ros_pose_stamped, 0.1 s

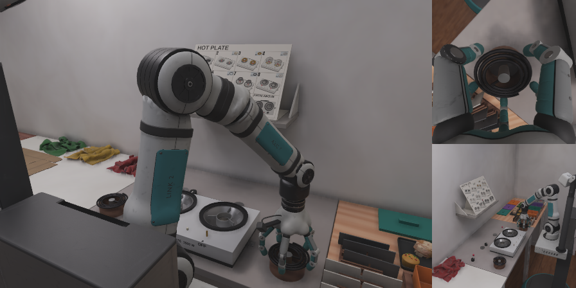R 388 -193 53, 0 0 -100, 100 -1 0, 114, tips 0 -67 147, 61 -20 146, 38 52 147, -38 52 146, -61 -20 147. Base. Camera -291 -310 609, 84 42 -33, 45 -89 -1
pose: {position: {x: 0.3881, y: -0.1930, z: 0.0531}, orientation: {x: -0.710, y: -0.704, z: 0.000, w: 0.001}}
gripper: {position: 0.1144}
thumb: {thumb_x: 0.0000, thumb_y: -0.0665, thumb_z: 0.1466}
index: {index_x: 0.0611, index_y: -0.0196, index_z: 0.1465}
middle: {middle_x: 0.0382, middle_y: 0.0521, middle_z: 0.1466}
ring: {ring_x: -0.0382, ring_y: 0.0520, ring_z: 0.1464}
little: {little_x: -0.0611, little_y: -0.0198, little_z: 0.1466}
base: {forward: 0.0000, left: 0.0000, turn_left: 0.000}

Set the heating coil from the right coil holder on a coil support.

pose: {position: {x: 0.3879, y: -0.1934, z: 0.0585}, orientation: {x: -0.710, y: -0.704, z: 0.000, w: 0.001}}
gripper: {position: 0.0987}
thumb: {thumb_x: 0.0000, thumb_y: -0.0521, thumb_z: 0.1457}
index: {index_x: 0.0396, index_y: -0.0128, index_z: 0.1444}
middle: {middle_x: 0.0246, middle_y: 0.0339, middle_z: 0.1446}
ring: {ring_x: -0.0245, ring_y: 0.0338, ring_z: 0.1444}
little: {little_x: -0.0397, little_y: -0.0129, little_z: 0.1445}
base: {forward: -0.0001, left: 0.0000, turn_left: 0.000}
